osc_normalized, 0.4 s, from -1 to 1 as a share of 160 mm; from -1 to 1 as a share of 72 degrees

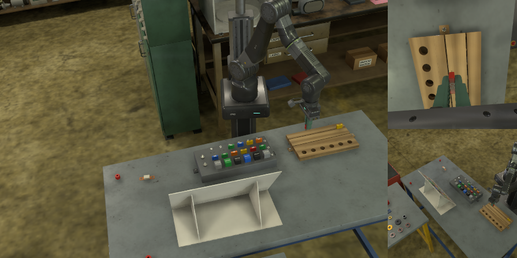R 467 266 120, 0 0 -100, -97 -24 0, 8. Base. Camera 1976 -102 1406, -76 -8 -64, -2 100 -9

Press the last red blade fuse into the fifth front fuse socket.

[0.097, -0.598, -0.002, 0.000, 0.000, 0.000, 1.00, 0.000, 0.000, 0.000]
